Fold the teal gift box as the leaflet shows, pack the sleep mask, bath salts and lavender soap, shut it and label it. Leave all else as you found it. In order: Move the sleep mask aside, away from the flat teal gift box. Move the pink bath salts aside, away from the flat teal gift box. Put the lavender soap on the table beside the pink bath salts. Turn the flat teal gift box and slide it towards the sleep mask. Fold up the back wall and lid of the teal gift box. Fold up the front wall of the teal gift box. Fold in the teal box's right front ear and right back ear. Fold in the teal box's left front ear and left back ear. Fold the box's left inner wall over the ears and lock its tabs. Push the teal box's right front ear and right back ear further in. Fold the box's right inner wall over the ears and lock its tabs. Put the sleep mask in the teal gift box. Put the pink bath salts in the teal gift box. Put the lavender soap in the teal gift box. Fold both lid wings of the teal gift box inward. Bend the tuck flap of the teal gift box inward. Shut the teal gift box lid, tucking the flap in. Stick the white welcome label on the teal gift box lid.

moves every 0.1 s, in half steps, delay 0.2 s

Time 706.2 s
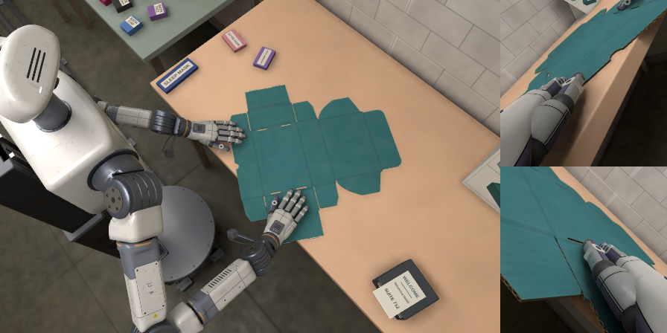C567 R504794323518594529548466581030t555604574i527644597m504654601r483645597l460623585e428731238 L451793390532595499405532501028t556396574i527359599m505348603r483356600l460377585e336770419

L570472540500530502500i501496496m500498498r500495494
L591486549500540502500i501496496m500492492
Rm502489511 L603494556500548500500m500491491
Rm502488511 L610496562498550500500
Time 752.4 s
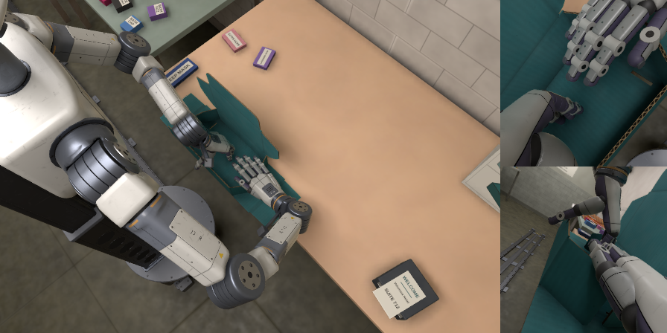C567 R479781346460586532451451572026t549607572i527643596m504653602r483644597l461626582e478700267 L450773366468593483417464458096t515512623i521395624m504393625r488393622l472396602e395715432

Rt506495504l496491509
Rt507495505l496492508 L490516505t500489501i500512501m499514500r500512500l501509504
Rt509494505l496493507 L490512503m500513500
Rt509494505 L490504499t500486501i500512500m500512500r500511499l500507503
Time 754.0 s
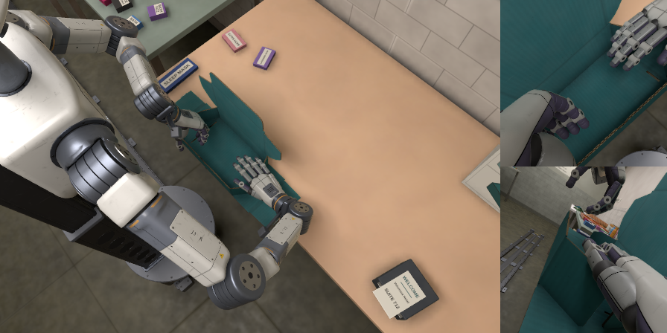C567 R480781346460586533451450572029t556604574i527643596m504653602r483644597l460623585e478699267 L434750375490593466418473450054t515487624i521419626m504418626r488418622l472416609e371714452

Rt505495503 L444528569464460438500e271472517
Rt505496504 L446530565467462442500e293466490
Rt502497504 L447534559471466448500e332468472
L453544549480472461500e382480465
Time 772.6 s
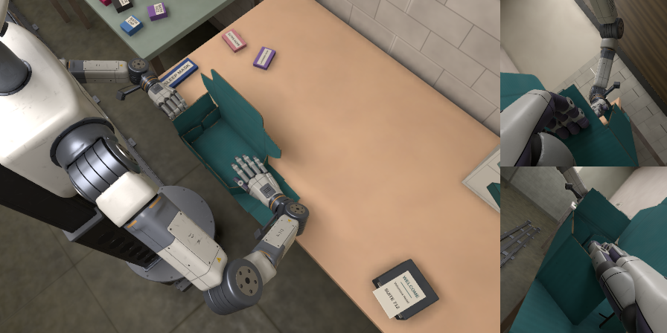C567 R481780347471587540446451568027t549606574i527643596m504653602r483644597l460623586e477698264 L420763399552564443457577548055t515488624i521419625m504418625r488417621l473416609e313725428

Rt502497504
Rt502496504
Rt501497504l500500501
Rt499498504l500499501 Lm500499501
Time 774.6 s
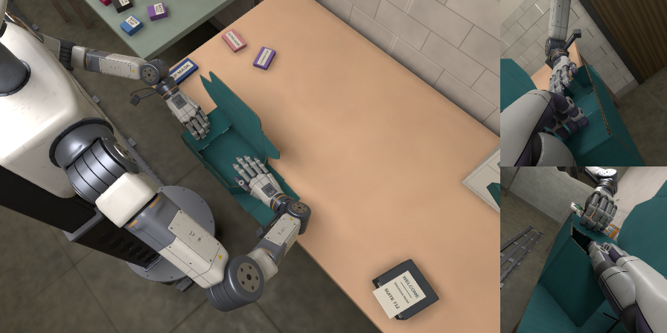C567 R480781346463587534450451571027t549606574i527643596m504653602r483644597l461624584e478699266 L434766391519596479437528572057t515488624i521418625m504416625r488417621l473416609e332724442

Rt501497504l498503495 L501536512515508513500m500502500
R500528496496500500500t501497505l498501499 L501528510511506509500
L500520506506504506500
Rt500497506l499497504 Li499501501
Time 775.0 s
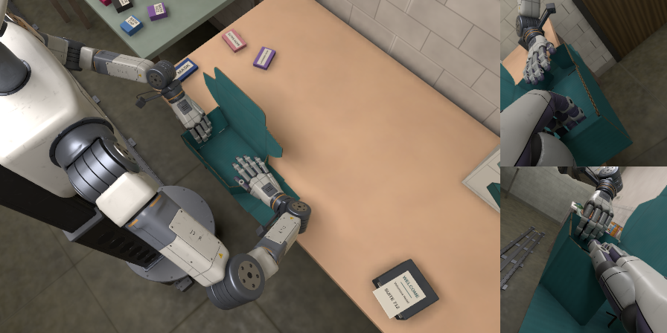C567 R479781346461587532451452573026t550607573i527643596m504653602r483644597l460626579e478699267 L433773393508599492438511578056t515488624i521417625m504417626r488417621l473416609e340725442

Rt502495506l499497504
R500528498 Lm500501499
Rl499498503 Li500502500
Rt503495506l499498503
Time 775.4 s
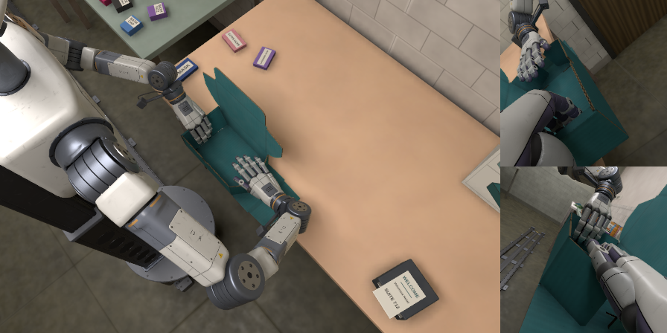C567 R479781346461587532451452573027t551606573i527643596m504653602r483644597l460624582e478699267 L433774393507600493439510578056t515488624i521417626m504417626r488417621l473416609e340725442

Rt502496506l499498504 Li500502500m500501500
Rl499497504
Rt499497505l499497504 Li500502499
hold
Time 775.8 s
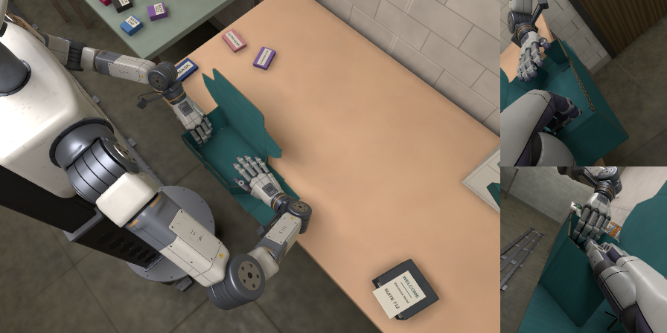C567 R480781346461586532451451573028t553605574i527643596m504653602r483644597l460625582e478699267 L433774393507600493439509578056t515488624i521418626m504418625r488417621l473416609e340725442

Rt499497505
Rt499497505 Lt500495500i500501500r500505500l500505500
Rt499498505l499497504 L504506502500502502500m500500501
Rt499498504 L504508502t500495500i500500501r500505500l500505500
Rl498496504 L504510504502502504500t500496500r499500500l500505500
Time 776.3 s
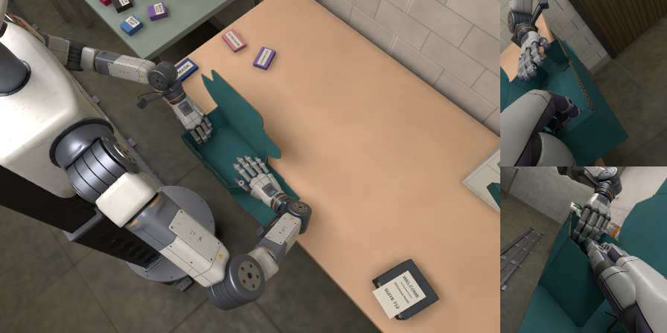C567 R480781346461586532451451572028t551605574i527643596m504653602r483644597l460624584e478699266 L433774393507600493439509578054t515488624i521418625m504418625r488419621l473417609e340725442

Rt500497504 L504514504504500504500t500496500r500499500l500505500
Rl498497503 L506516506504500504500t500496500i501500500l500505500
Rl498497503 L504516506t500496500l500505500
L504512506502500504500t500496500l500505500
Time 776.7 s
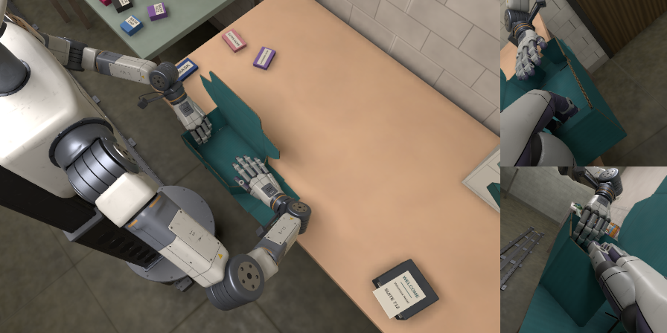C567 R479781346462586533451451572027t549606574i527643596m504653602r483644597l460622586e478699266 L433775394505600494439508579049t515482624i521417626m504418626r487421621l473424609e341725442

Rl498497503 L502510504l500499500
Rt500497504 L502506504t500497500i499500500l500499500
L500506506t500497500
Rt500498504 Lt499497500
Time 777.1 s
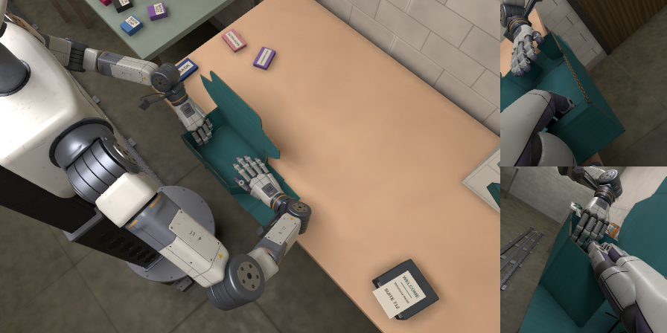C567 R480781346462586532451451572027t550606574i527643596m504653602r483644597l460622586e478699266 L433777394504600496439506579045t515477624i522417626m504418626r488420621l473428609e342725441

Rt501497504 Lt499497500
Rt500498504 L502504504t500497500
Rt501497504 L500504506t500497500
Rt501498504 Lt500497500
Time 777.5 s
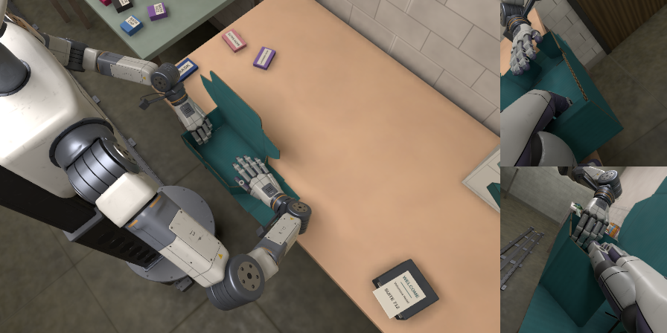C567 R480781346462586533451451572027t549606574i527643596m504653602r483644597l460622586e478699266 L432777395504600496439506579041t515474624i521417626m504418626r488420621l473426609e341725442

Rl499498503 L500504504t500497500
L502504504t500497500
Rt500497504l499498502 L502504504t500497500l500501500
Rl498499502
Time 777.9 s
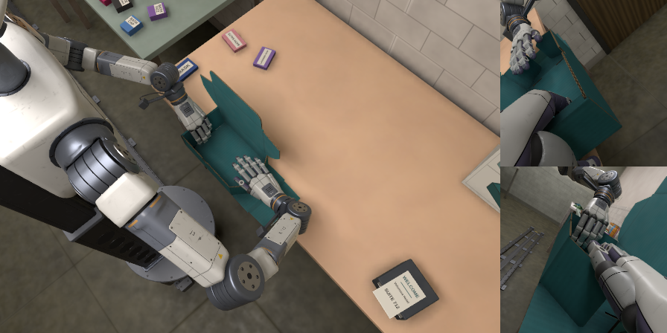C567 R479781346462586533451451572027t550606574i527643596m504653602r483644597l460623585e478699266 L432777395504600496439505579037t515470624i521417626m504418626r488420621l473425609e341725442

Rt501497504 Lt500497500l500501500
Rl498498502 L502502502t500497500
Rt501497505 Lt500497500
L502500504t500497500l500501500
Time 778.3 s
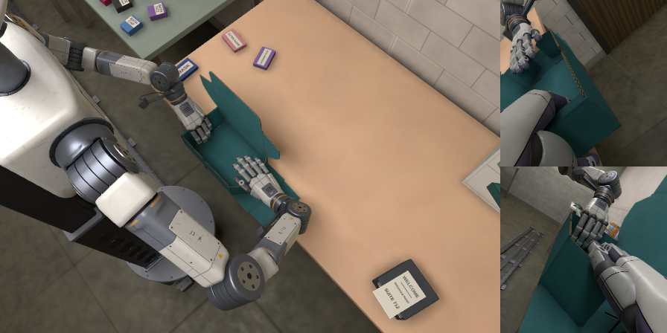C567 R480781346462587533451451572027t550606574i527643596m504653602r483644597l460624584e478699266 L432778395504600496439505579034t515466624i521417626m504418626r488420621l473425609e340725442

Lt500497500
L504498504t500497500l500501500
L504498502500500500500t500497500
Lt500497500
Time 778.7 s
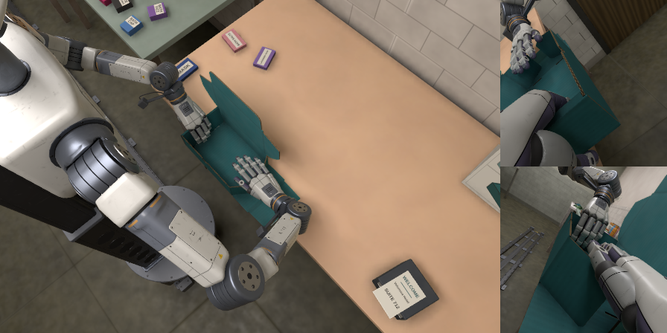C567 R480781346462586533451451572027t550606574i527643596m504653602r483644597l460623585e478699266 L431777396504600496439505579030t515463624i521417626m504418626r488420621l473425609e340725442

Lt499497500
Lt499497500
Rl497498502 Lt500496498i500503499m500503499l500498500
Lt502485494i500510499m500507499r500502500
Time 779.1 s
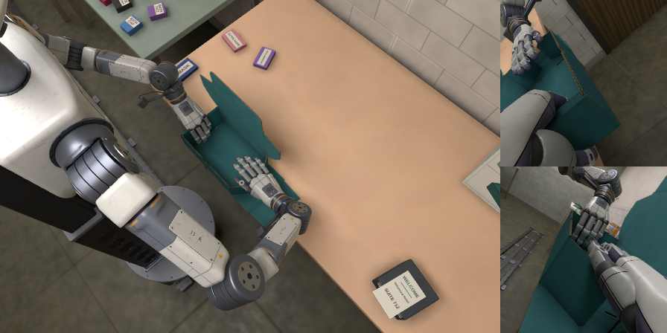C567 R480781346462586533451451572027t550606574i527643596m504653602r483644597l460623585e478699266 L431777396504600496439506579027t515460625i521417626m504418626r488420621l473425609e340725442

Lt504474487i500517498m500510498r500504500
Lt504470482i500520497m500511498r500505499
Rl498497503 Lm500507498r500505499l500501500
Lt504473484i500513497m500507498r500505500l500504500
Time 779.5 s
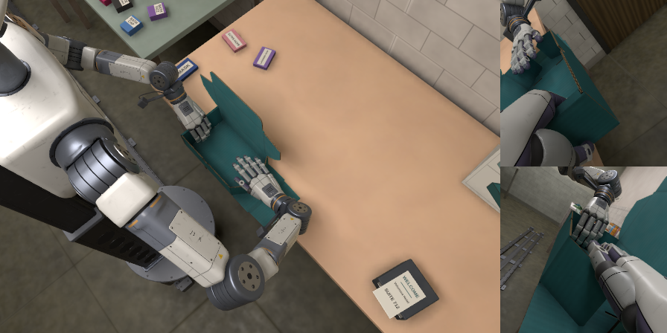C567 R480781346462586533451451572027t550606574i527643596m504653602r483644597l460623585e478699266 L431777396504600497439505579006t516449621i521428625m504426624r488423621l473423609e340725442

Lt504474485m500506499
Lt503473485r500504500l500503500
Rl499498502 Lr500504499l500502500
L508498496t504473483m500506498r500504499l500502500
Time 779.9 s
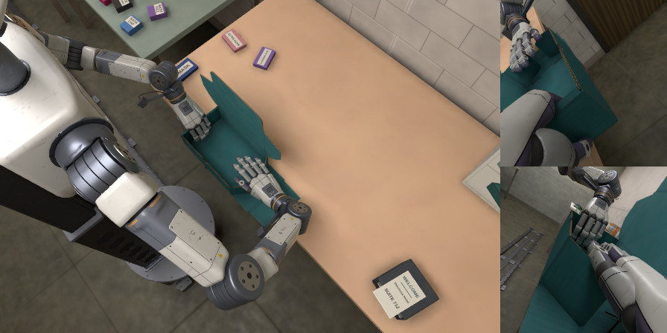C567 R480781346462586533451451572027t550606574i527643596m504653602r483644597l460622586e478699266 L431777396503600497439505579003t516447621i521429624m504429624r488428621l473425609e340725442

L508496496i499514497l500502500
Rt501497504
hold
Rl498499502 L510496497
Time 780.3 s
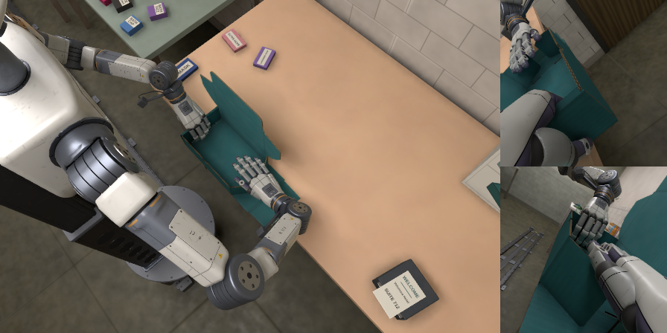C567 R480781346462586533451451572027t550606574i527643596m504653602r483644597l460622586e478699266 L431777396503600497440504580003t516447621i521428625m504429624r488430621l473427609e340725443

hold
Rt501497504
Rt500498504
Rl499495505
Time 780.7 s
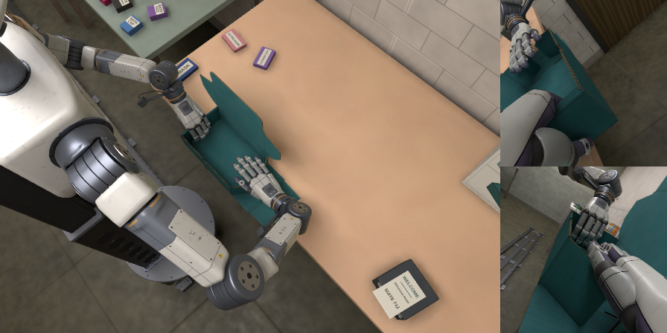C567 R480781346462586533451451572027t549605574i527643596m504653602r483644597l460624583e478699266 L431777396503600497440504580003t516447621i521428625m504429624r488430621l473427609e340725443

hold
Rt501498503
Rt500498503l498499501 Lt503474483l500499500
hold
Rl498499501 L504502500500500500500
Rt502497504 Lt503474484m501507498l500501500
hold
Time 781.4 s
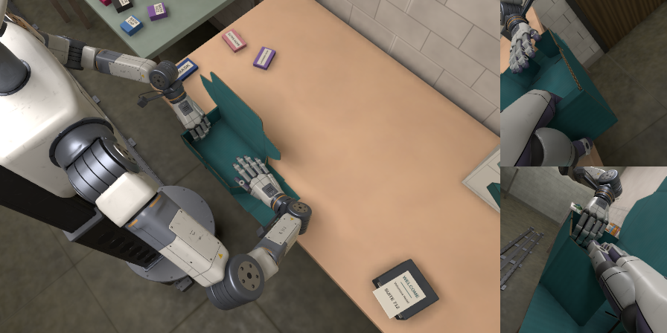C567 R480781346462586533451451572027t550606574i527643596m504653602r483644597l460623585e478699266 L431777396503600497440504580003t516447621i521428625m504429624r488430621l473426609e340725443

Rl499498502
L504502502500500500500
Rt502497504
hold
Rt502496504
Rt500497504
R496526498t500498504 Lt501482490i500511497m500506498
R496520498t500498505 Lt500489495i500507499m500503499r500502500
R496510500t499498504 L504500500498498500500t499493497i500505499m500502499r500501500
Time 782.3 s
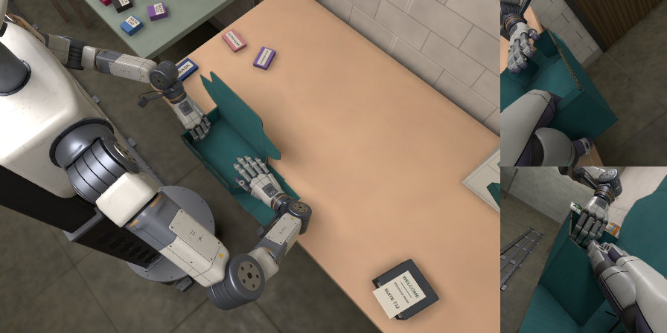C567 R480781346462586532451451572027t550606574i527643596m504653602r483644597l460623585e478699267 L431777397502600498440503580003t516447621i521428625m505429624r488430621l473427609e340724443

R498498500t501497504 L506496498494498500500t499496498i499503499l500499500
R500484498496500498500t501497503l499499501 L508496496490496503500t499497499i500502500m500501500r501500500
R504470492496502496500t503498502 L504496496484496507500t499498499i499500500
R511454477494506492500t503498502l500501499 L498496494479496513500t499496499
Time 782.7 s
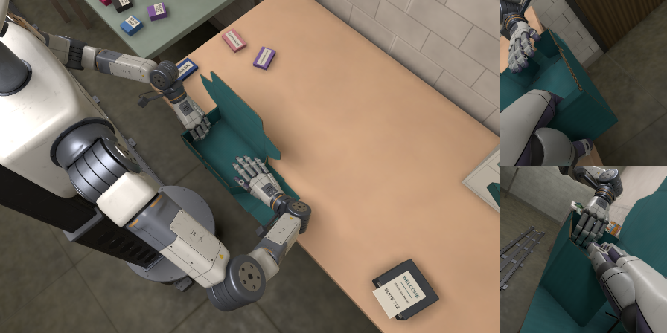C567 R479781346462587531451452573028t549605576i527643596m504653602r483644597l460622586e478698266 L431777396502600497440504580005t516449622i521428625m504429624r488430621l473427609e340725443

R521442455487512485500t504500498l501501499 L494496496473494518500
R530432436481520479500t503501496l501501499 L492498494469492522500t500498500i501501500r499500500l499501500
R539426422476524473500 L492500494465492524500i501500500
R539428422476524473500 L490502495467494524500t503498499m500500499
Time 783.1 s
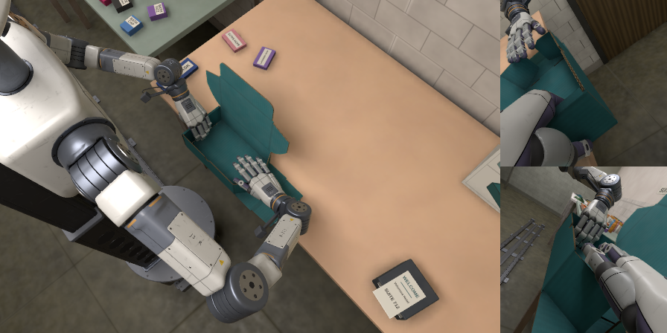C567 R482773341468590528452458577031t553602578i527643596m504653602r483644597l459622586e480688259 L431776395495599484437510577007t514449623i520427625m504428625r488429621l473426609e342725443

R536436428479522475500 L492502496469494520500t503497500i500501500m500501500
R527452446485518481500 L494504498477496515500t503498500
R518470465489510489500 L494510500483496513500t503498500i500501500m500500501
R511486483496504494500 L494514502
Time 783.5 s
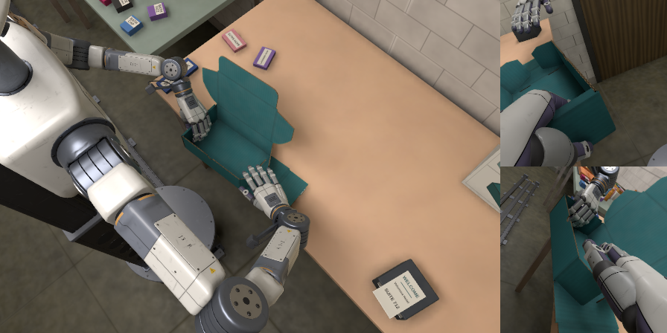C567 R490759326488598517460479589029t555604575i527643596m504653602r483644597l460622585e480658250 L429774393483592463432516572009t514452624i521426625m504428624r487429621l472427609e344725442

R506498496498502498500 L496516502492498508500t502498499
L496516504494498508500t500498499
Li500499500
Lt500499500
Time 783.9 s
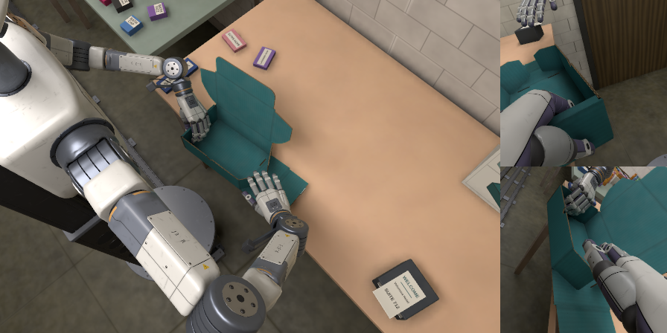C567 R492755321495599513463486592029t555604575i527643596m504653602r483644597l460622585e480648250 L429774392481589458431519570010t515453625i521427625m504428625r487429621l472427609e344726441

L498510504
hold
Lt501497499i500501500
Lt501493498i500503500m500501500
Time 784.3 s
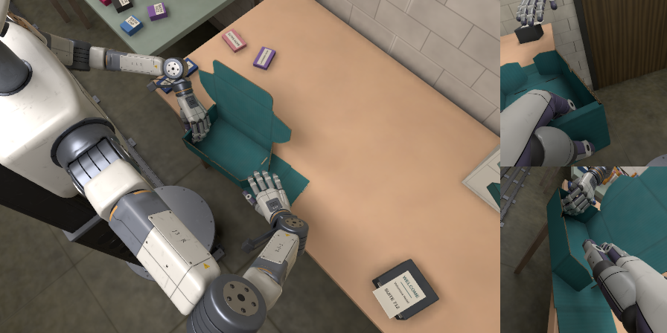C567 R493755321495599513463486592029t555604575i527643596m504653602r483644597l460622585e480649250 L428774392480588457431518570011t515453625i521426625m504428625r487429621l472427609e344726441

Lt501489496i500506499m500503499r500501500l500501500
Lt501489496
hold
L498512504i500505499l500501500
L498516504r500501500
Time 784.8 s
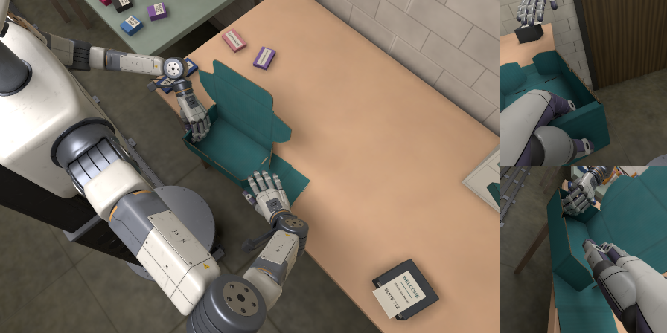C567 R493755321495599513463486592029t555604575i527643596m504653602r483644597l460622585e480649250 L429774392480588457431518570007t515451624i521427625m504429625r487430621l472427609e344726441

L498518504
L496522504
L496524504
L496526502
